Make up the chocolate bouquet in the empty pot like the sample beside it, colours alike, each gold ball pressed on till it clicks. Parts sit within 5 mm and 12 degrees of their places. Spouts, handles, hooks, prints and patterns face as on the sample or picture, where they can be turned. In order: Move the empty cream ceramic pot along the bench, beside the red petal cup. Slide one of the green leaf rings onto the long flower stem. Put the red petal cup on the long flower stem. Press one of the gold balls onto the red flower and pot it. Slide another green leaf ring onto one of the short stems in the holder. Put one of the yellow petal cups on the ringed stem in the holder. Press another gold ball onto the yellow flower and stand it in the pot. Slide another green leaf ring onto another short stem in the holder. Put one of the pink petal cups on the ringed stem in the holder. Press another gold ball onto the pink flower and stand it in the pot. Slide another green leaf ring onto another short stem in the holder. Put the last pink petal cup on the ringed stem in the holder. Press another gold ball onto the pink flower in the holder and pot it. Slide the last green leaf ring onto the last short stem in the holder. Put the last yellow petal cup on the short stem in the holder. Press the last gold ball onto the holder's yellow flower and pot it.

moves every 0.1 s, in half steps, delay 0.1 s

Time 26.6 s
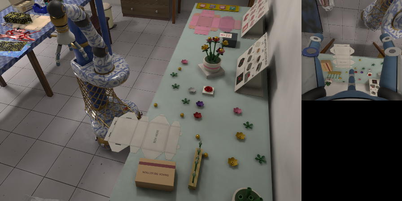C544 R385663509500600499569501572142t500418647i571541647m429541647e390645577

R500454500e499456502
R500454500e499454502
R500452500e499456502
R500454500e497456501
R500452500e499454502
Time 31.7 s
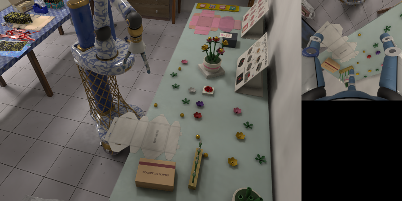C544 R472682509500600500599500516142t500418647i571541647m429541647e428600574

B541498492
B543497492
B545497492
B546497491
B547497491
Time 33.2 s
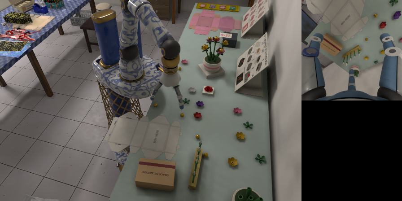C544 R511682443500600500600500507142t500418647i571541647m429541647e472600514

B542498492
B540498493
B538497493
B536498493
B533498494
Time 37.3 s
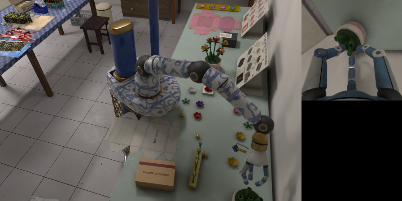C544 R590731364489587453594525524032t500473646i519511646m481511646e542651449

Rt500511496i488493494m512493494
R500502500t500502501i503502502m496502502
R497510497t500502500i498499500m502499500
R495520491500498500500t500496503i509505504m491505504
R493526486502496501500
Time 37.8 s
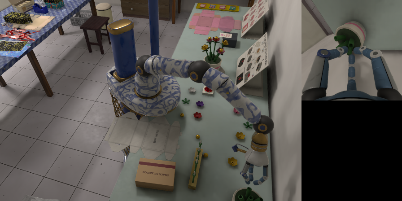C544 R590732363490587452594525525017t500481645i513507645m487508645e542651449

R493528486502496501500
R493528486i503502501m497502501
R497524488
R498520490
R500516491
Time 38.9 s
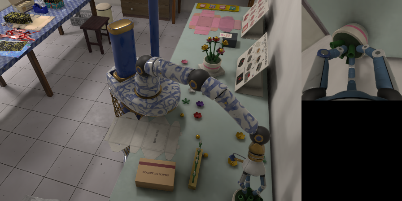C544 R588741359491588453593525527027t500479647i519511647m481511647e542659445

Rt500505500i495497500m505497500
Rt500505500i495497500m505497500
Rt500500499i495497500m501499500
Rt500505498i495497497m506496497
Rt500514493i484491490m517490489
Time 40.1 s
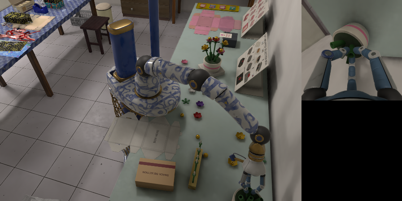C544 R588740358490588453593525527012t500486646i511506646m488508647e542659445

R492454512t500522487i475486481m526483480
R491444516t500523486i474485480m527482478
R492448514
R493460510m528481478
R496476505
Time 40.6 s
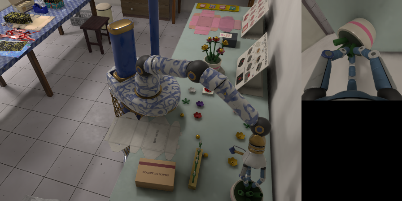C544 R586730361491588453593524528012t500486647i511506645m488509647e540649447

hold
Ri475486481m527479477
hold
hold
hold
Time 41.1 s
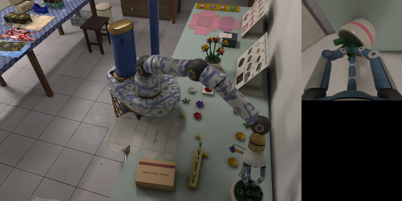C544 R586729361491588453593524528012t500486647i510506645m488508647e539648448

hold
R498490504497500501500
hold
hold
hold
R499486517498498499500i475486482m527478477
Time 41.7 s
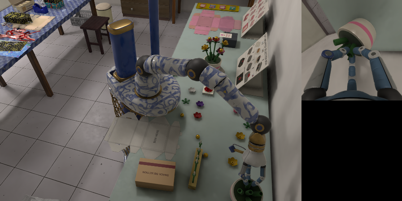C544 R586728362490588453593525527012t500486647i511506645m488508647e539647448

R497482536498496499500
R495476557497492501500
R493474569497492501500
R493474576498492499500
R491478579500490500500
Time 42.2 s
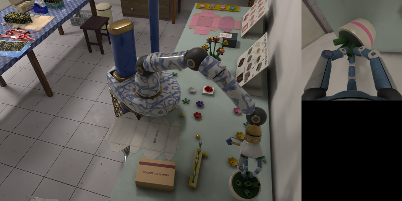C544 R586725372493587452592525532012t500486647i510506645m487508647e538636455

R491486579500490500500
R491490579499490502500
R492492582499490502500i476487483m527477476
R491492584499490502500
R491492584500490500500
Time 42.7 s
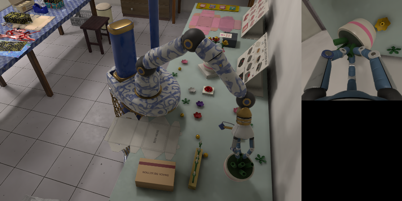C544 R584723392498587451588525540012t500486647i510506645m487508647e535622468

R492492582500490500500
R492494582499490502500
R492494582499490502500t499524485
R490494581500490500500
R490492581500490500500
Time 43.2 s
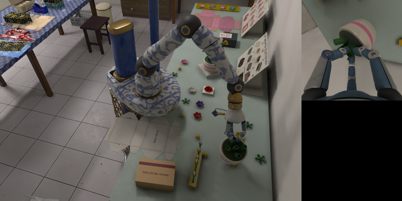C544 R583724414502587451584525549012t500486647i510506645m487508647e532614481

R491492579499490502500t499524485i477487484m527477475
R493494580499490502500
R490494581498490499500
R490494581498490499500
R490496581499490502500
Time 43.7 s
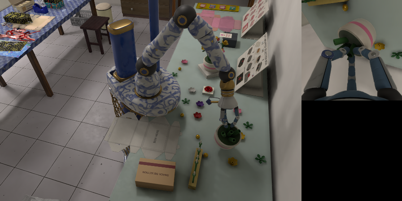C544 R581724436507587452579525557012t500485647i510506645m487507647e528609492

R492498577499492502500
R492504567500494500500t499524485i478487485
R494510552500494500500
R496518538e512508527
R496524529
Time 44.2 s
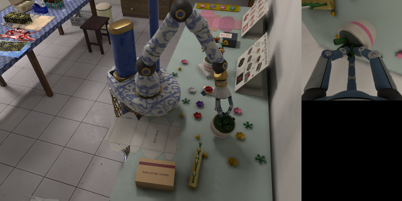C544 R580726454510588453574525562012t500485647i510506645m487507647e526607500

R497526523498500499500
R496526518
R496520520t499524485i479488486
R493514521
R491508520
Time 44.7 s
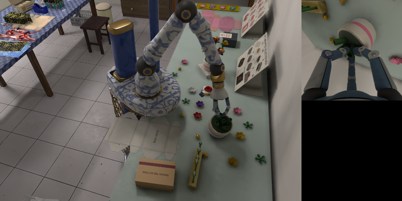C544 R580734460510588453574525563012t500486647i510506645m487507647e532610506

R492508518
R494508519
R493510521
R492510518
R494512515
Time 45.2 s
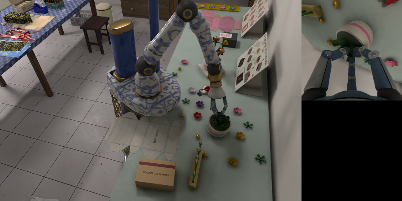C544 R578737466511587453574525563011t500486646i510506646m487507647e533612510

R494512513
R495512511t499518490i484490490m521482483
Rt500506497i494497497m507493496
Rt500499500i500500499m499500500
R500502496502500501500t500498500i500501499m498500500
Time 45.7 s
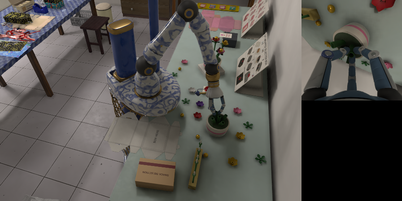C544 R577740469511587452574525563012t500486646i511507647m488508646e535614514

Rt500498500i500500499m497500500
Rt500497500i498499498
Rt500495500i502501498m495502500
Rt500495500i503502499m495503500
Rt500496500i503502499m496502500
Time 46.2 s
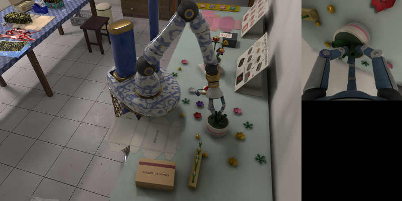C544 R577741469511588453574525563021t500482646i517510647m485509646e535614513

Ri502502500
R500498500i501501500
R499488506
R497476512
R495464515504500500500
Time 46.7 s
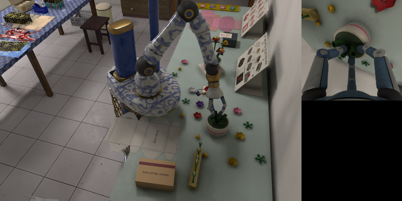C544 R577740469511588453574525563029t500478646i520512646m481511646e534613512

R495458517512498503500
R495462511521498507500
R498466505527498508500
R499470502531496509500
R501470503533496510500
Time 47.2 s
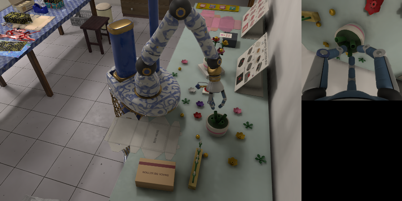C544 R576730473508593465572519567029t500478646i520512646m481511646e524605502

R501472503534496508500
R499474502534496508500
R500476500529496509500
R502480501524498506500
R501490503514498504500
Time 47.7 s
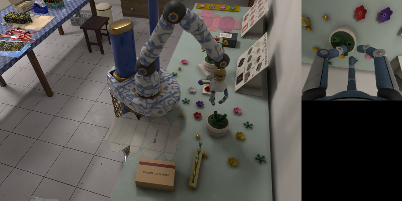C544 R575723474502600493569504572029t500478646i520512646m481511646e517603490

hold
hold
hold
hold
R499500497
hold
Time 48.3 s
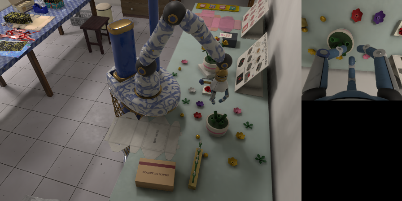C544 R575722475500600499568501573029t500478646i520512646m481511646e517604488

R501500498
hold
R500500500
hold
Rt500497501i502501501m497502501
Rt500483505i515508505m485509505
Rt500466505i533519505m467519505
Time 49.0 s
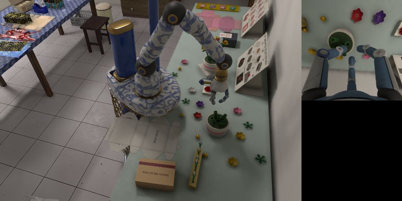C544 R575722475500600499568501573029t500478646i520512646m481511647e517604487

Rt500452501i541523501m457525500
Rt500460496i537521496m463521495
Rt500476495
Rt500488496i510506496
hold
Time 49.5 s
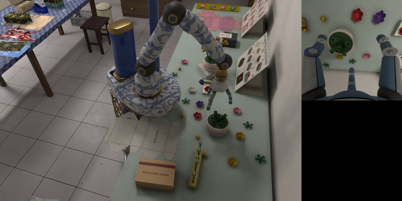C544 R575722475500600499568501573140t500422648i568539648m432539648e517604487

hold
Rt500500499
R507502499t500512500i495497500m505497500
R519506496500498500500t500514500i490494500m509495500
R543512491500496500500t500512500i490494500m510494500
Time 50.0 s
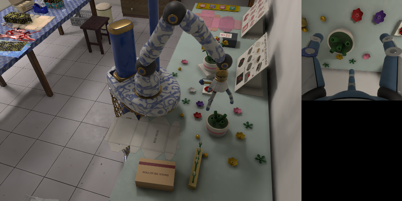C544 R575722475500600499568501573142t500418646i570541647m429541647e518604487

R569518487500492500500t500508500i491494500m509495500
R587524482501490498500t500505500i490494500m509495500
R596526481501488498500t500505500i490494500m509495500
R589526483501490498500t500505500i490495500m509495500
R572524486501492498500t500506500i490495500m509495500
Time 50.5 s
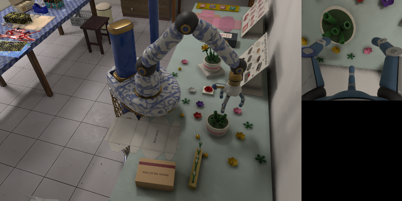C544 R594727470500600499563501578109t500436647i553530647m446531647e532614482

R558530488501492498500t500507500i490494500m509495500
R551540490499494497500t500508500i490494498m510494500
R552556490498494499500t500508500i490494494m510494497
R558570488498494499500t500508500i490494490m510494493
R562576488501494498500t500508500i489494488m510494488
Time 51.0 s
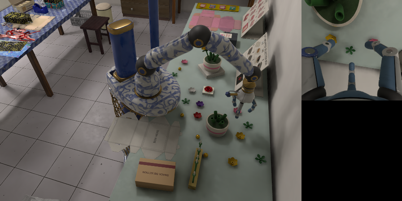C544 R611738467499600500557501582078t500447647i537521644m460523646e545628478

R562576488501492498500t500511495i490494492m510494489
R551564490t500512491i491495496m509495493
R536546492499496497500t500511488i492495499m509495497
R519526496t500512491i495497499m508495499
Rt500509495i495497500
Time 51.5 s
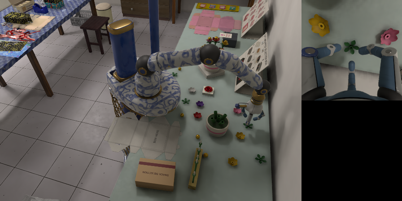C544 R625755464499600500553501585043t500464638i522513633m476514633e557649475

Rt500507498m504498500
Rt500505499i498499500
Rt500504500m502499500
Rt500505500
Rt500503499i498499498m502499498
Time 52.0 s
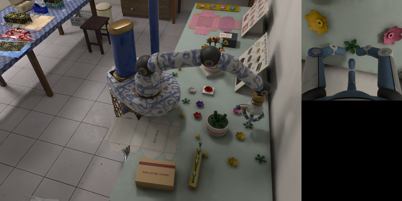C544 R626757463500600500552500585027t500476633i517510633m482510633e558651475

R500506500t500502500i500500499m500500499
R502520501t500501499i498499499m502499499
R503532499t500503499i495497498m505497498
R503536499500498500500t500501500i501500501m499500501
R500534500i502501501
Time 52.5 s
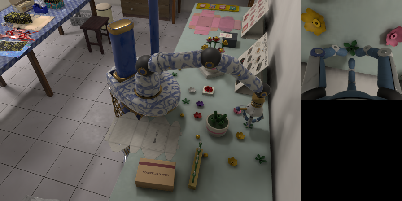C544 R626760463500600500552500585021t500480632i515509631m485509631e559653475

R500528500
R498520499
hold
hold
Rt500499501m499501501
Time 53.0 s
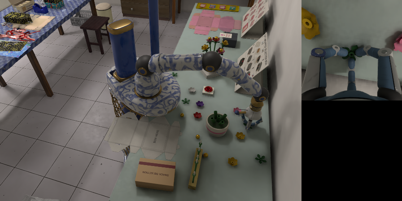C544 R626766463500600500552500586022t500481632i517509632m484509632e560658475

Rt500504501i496498500m504499501
hold
Rt500504501m504498501
Rt500504500i496498500m504498500
Rt500504500i496498500m504498500
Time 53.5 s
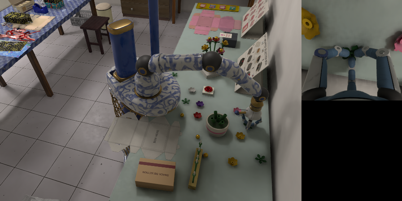C544 R626767463500600500552500586013t500486632i513507632m488507632e560658475

Rt500501500i496498500m500499500
Ri499500500m501499500
Rt500502498i497498497m504498497
Rt500503498i496498497m505498497
hold
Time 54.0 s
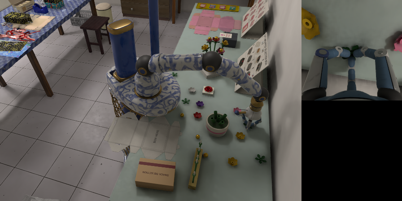C544 R626766463500600500552500586010t500487632i511507632m489506632e560658475

R500494500i495497497m505497497
R500478500
R491460491
R473446477500502500500
R454440460500504500500
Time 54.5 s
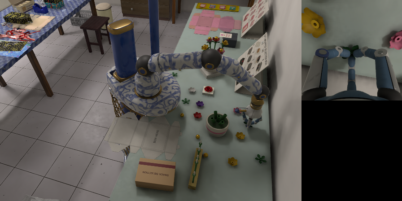C544 R625761462500600500552500586009t500487632i511507632m489506633e559654475

R440440447500504500500
R432442441500504500500
R431444439499506502500
R431446439501506503500e450442480
R429448438501504503500
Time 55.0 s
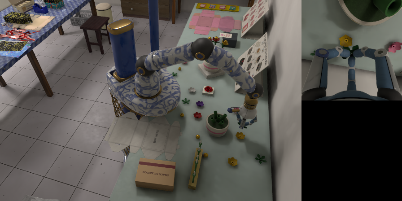C544 R608745448501600499556500583009t500487632i511507632m489506633e546635468

R426450434499504502500
R426454434500506500500
R424460434502506501500
R423464433501504503500
R423466433499504502500
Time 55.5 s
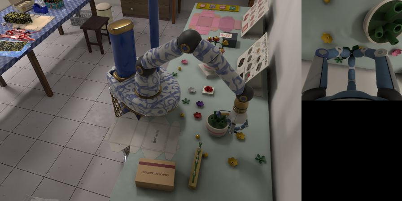C544 R590734433501600500559500581009t500487632i511507632m489506633e531622462

R424468434499506502500
R423468431502506501500
R423468431502506501500
R423470431499506502500
R423470433499506502500m506498496
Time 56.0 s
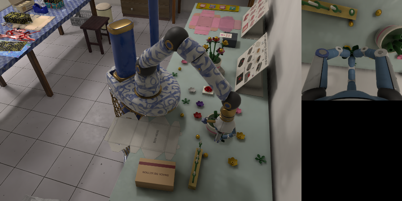C544 R569725415501600500563499578009t500487632i511507632m489506633e517616457

R423472431
R422474430500504500500
R422480430500506500500
R423488433499506502500
R436496443499504502500
